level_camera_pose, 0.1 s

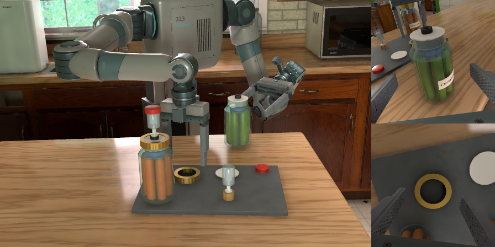R -18 525 1184, 0 100 0, 91 0 -42, 97. L 207 487 1498, -69 31 -65, -69 0 73, 128. Base. Camera 1514, -1 34 94, 100 4 0
R496631546500600500591500458097 L552622625431531435431500573128 B500500500

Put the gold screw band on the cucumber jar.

R496639546500600500591500458097
